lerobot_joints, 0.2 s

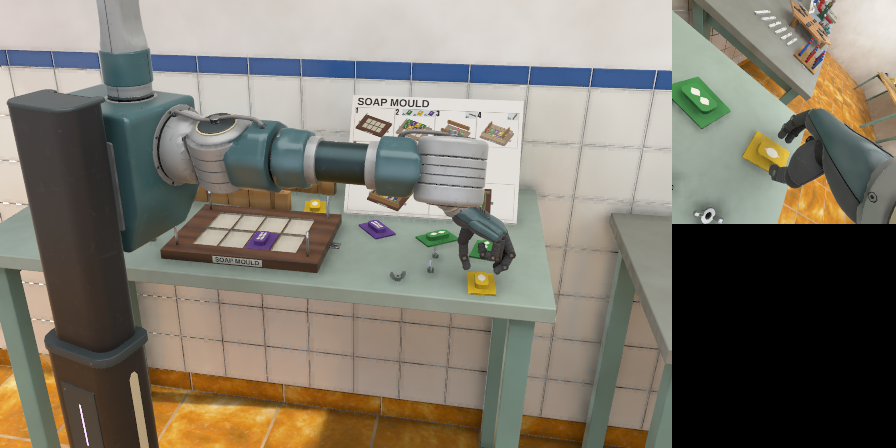R joints 107 83 -127 109 -132 78 -72, 447 -484 48, 0 1 -100, 32 -95 0, 43, tips 15 18 124, 24 76 125, 7 76 126, -10 40 66, -22 39 60. Torso joints 700. Base. Camera -718 -756 669, 81 41 -42, 45 -89 -1
{"j1.pos": 106.7, "j2.pos": 82.9, "j3.pos": -126.9, "j4.pos": 108.7, "j5.pos": -132.2, "j6.pos": 78.4, "j7.pos": -72.1, "grip.pos": 45, "thumb_x.pos": 15.0, "thumb_y.pos": 17.7, "thumb_z.pos": 124.5, "index_x.pos": 23.6, "index_y.pos": 75.5, "index_z.pos": 125.2, "middle_x.pos": 6.7, "middle_y.pos": 76.0, "middle_z.pos": 125.6, "ring_x.pos": -10.3, "ring_y.pos": 40.4, "ring_z.pos": 66.1, "little_x.pos": -21.6, "little_y.pos": 39.3, "little_z.pos": 59.5, "t1.pos": 700.0, "forward.pos": 0.0, "left.pos": 0.0, "turn_left.pos": 0.0}

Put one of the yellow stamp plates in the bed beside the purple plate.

{"j1.pos": 105.4, "j2.pos": 81.8, "j3.pos": -127.3, "j4.pos": 107.5, "j5.pos": -132.3, "j6.pos": 77.3, "j7.pos": -70.6, "grip.pos": 45, "thumb_x.pos": 14.8, "thumb_y.pos": 17.8, "thumb_z.pos": 124.5, "index_x.pos": 23.6, "index_y.pos": 75.0, "index_z.pos": 125.2, "middle_x.pos": 6.7, "middle_y.pos": 76.0, "middle_z.pos": 125.6, "ring_x.pos": -10.3, "ring_y.pos": 40.4, "ring_z.pos": 66.2, "little_x.pos": -21.5, "little_y.pos": 39.7, "little_z.pos": 59.1, "t1.pos": 700.0, "forward.pos": 0.0, "left.pos": 0.0, "turn_left.pos": 0.0}
